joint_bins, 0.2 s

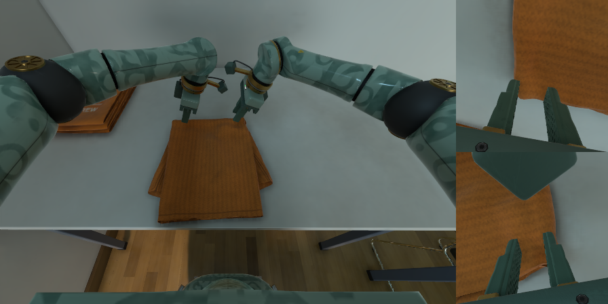R joints 93 18 -87 67 -107 79 113, 625 -31 76, 7 39 -92, 100 0 7, 26. L joints 100 11 -99 62 115 -116 2, 622 138 75, 7 35 -93, -100 0 -7, 29. Torso joints 237. Base. Head 0 54. Camera 183 0 480, 58 0 -81, 0 -100 0

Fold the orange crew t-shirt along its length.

138 134 127 144 125 137 137 72 138 134 127 143 142 118 140 67 128 128 128 128 128 128
